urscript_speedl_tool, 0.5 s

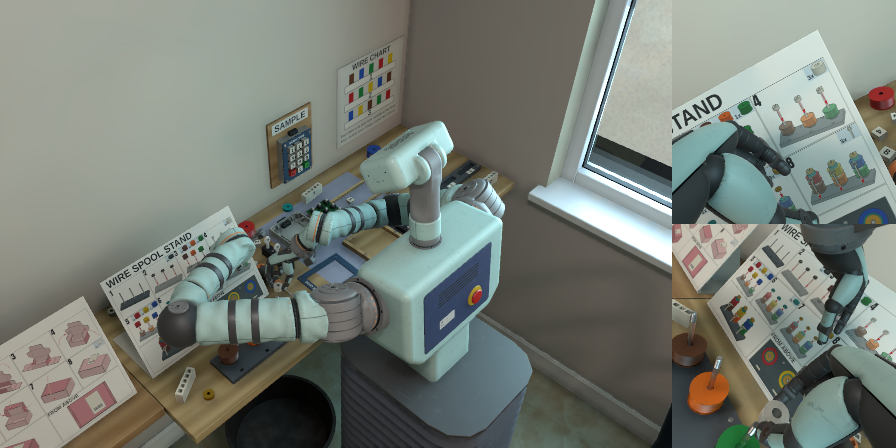R -145 1291 1199, -8 95 -29, -96 0 28, 9, tips 14 24 104, 13 54 105, 5 38 53. L -270 1265 1253, 17 95 25, 82 0 -57, 24, tips 12 -14 105, 13 -65 106, 5 -36 62. Base. Camera 1441, 0 67 74, 100 0 0

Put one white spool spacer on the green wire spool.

speedl(in_tool([0.005, 0.005, 0.030, 0.01, 0.00, -0.04]), a=5) # right
rq_move(255) # right
set_thumb([-0.002, -0.011, 0.004]) # right
set_index([-0.004, 0.012, 0.004]) # right
set_middle([0.000, -0.001, 0.003]) # right
speedl(in_tool([0.001, 0.000, 0.000, 0.00, 0.00, 0.00]), a=5) # left
rq_move(179) # left
set_thumb([0.000, 0.000, 0.000]) # left
set_index([0.000, 0.000, 0.000]) # left
set_middle([0.000, 0.000, 0.000]) # left
set_base([0.000, 0.000, 0.000])
